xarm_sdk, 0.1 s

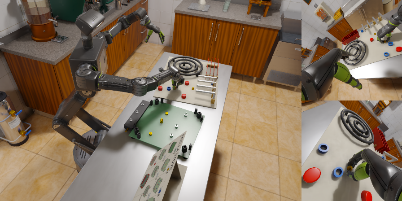R 601 51 925, 0 0 -100, 47 88 0, 13, tips 15 31 124, 24 59 126, 6 59 126, -10 41 66, -22 39 60. L 437 276 1168, 0 0 -100, -100 0 0, 96, tips 15 12 123, 21 -106 124, 4 -106 125, -13 -107 122, -28 -104 102. Base. Camera 425 -1293 1948, 0 76 -65, 100 3 3
right.set_servo_cartesian([600.6, 51.4, 924.9, -179.9, -0.2, 151.8])
right.set_gripper_position(115)
right.move_thumb(15.3, 30.8, 124.1)
right.move_index(24.1, 58.8, 125.6)
right.move_middle(6.2, 58.8, 125.5)
right.move_ring(-9.8, 40.7, 65.7)
right.move_little(-21.7, 39.3, 59.5)
left.set_servo_cartesian([437.1, 276.5, 1168.0, -179.8, 0.0, -90.0])
left.set_gripper_position(850)
left.move_thumb(15.0, 12.0, 123.1)
left.move_index(21.1, -105.6, 124.2)
left.move_middle(4.0, -106.2, 125.3)
left.move_ring(-12.6, -106.9, 121.5)
left.move_little(-28.2, -104.4, 102.2)
base.move(0.0, 0.0, 0.0)

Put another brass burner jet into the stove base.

right.set_servo_cartesian([601.0, 51.7, 924.6, -179.9, -0.2, 151.8])
right.set_gripper_position(0)
right.move_thumb(15.3, 33.9, 124.1)
right.move_index(23.6, 55.2, 125.7)
right.move_middle(6.2, 55.0, 125.4)
right.move_ring(-9.8, 40.7, 65.9)
right.move_little(-21.5, 39.3, 59.6)
left.set_servo_cartesian([437.1, 276.6, 1168.0, -179.9, -0.1, -90.0])
